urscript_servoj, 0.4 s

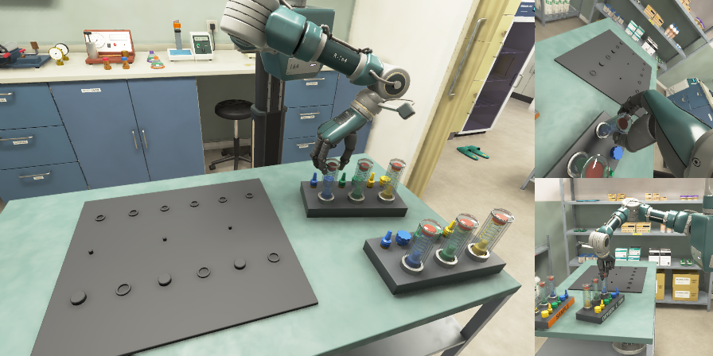R joints 106 26 -117 96 94 -105 166, 509 -144 140, -1 1 -100, -20 -98 0, 30, tips 16 24 125, 24 69 126, 6 68 125, -10 43 56, -22 42 51. Torso joints 732. Base. Camera 952 -562 501, -72 39 -57, 45 89 4
servoj([1.8462, 0.4549, -2.0493, 1.6743, 1.6433, -1.8271, 2.8975])
rq_move(176)
set_thumb([0.016, 0.024, 0.125])
set_index([0.024, 0.069, 0.126])
set_middle([0.006, 0.068, 0.125])
set_ring([-0.010, 0.043, 0.056])
set_little([-0.022, 0.042, 0.051])
set_torso([0.732])
set_base([0.000, 0.000, 0.0000])

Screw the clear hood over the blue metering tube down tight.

servoj([1.8656, 0.4753, -2.0592, 1.7540, 1.5478, -1.7912, 2.7762])
rq_move(158)
set_thumb([0.016, 0.020, 0.125])
set_index([0.025, 0.073, 0.126])
set_middle([0.006, 0.072, 0.126])
set_ring([-0.011, 0.044, 0.055])
set_base([0.000, 0.000, -0.0002])
